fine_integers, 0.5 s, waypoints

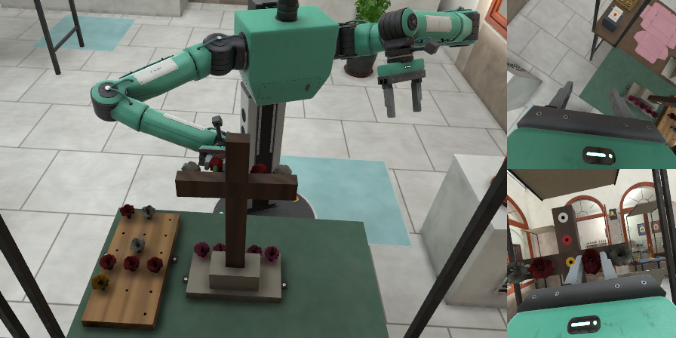R 598 -389 1196, 85 -32 43, -35 -94 0, 33. L 632 99 1303, 50 5 -87, 9 -100 0, 72. Base. Camera 1352 -564 1845, -72 26 -65, 31 95 4
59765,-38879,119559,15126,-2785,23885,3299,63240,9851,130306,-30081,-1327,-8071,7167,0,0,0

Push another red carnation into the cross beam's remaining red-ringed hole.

61287,-39372,119559,15338,-2673,24017,2620,63255,9852,130280,-30110,-1347,-8174,7167,31,-7,5
